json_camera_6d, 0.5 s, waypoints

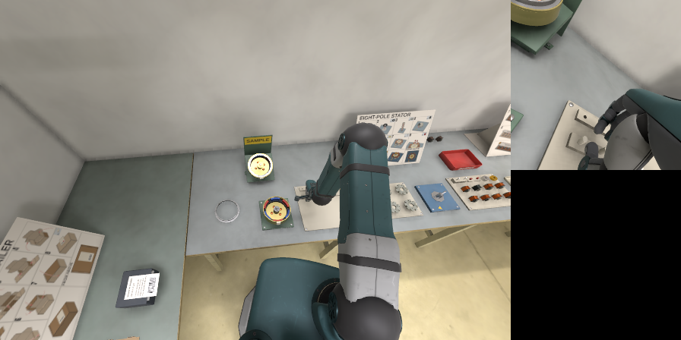R 258 125 1032, 0 57 82, 15 -81 57, 7, tips 18 31 107, 18 63 108, 6 43 74. Base. Head 14 55. Camera 1758, 0 -57 -82
{"arm": {"position": [0.258, 0.125, 1.032], "rotation": [-0.988, -0.125, 0.089, 0.154, -0.810, 0.566], "gripper": 0.007, "thumb": [0.018, 0.031, 0.107], "index": [0.018, 0.063, 0.108], "middle": [0.006, 0.043, 0.074]}, "base": [0.000, 0.000, 0.000], "head": [0.244, 0.959]}

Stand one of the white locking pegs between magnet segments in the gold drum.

{"arm": {"position": [0.254, 0.131, 1.044], "rotation": [-0.989, -0.121, 0.088, 0.148, -0.864, 0.482], "gripper": 0.008, "thumb": [0.018, 0.031, 0.107], "index": [0.018, 0.062, 0.108], "middle": [0.006, 0.044, 0.073]}, "base": [0.000, 0.000, 0.000], "head": [0.243, 0.959]}
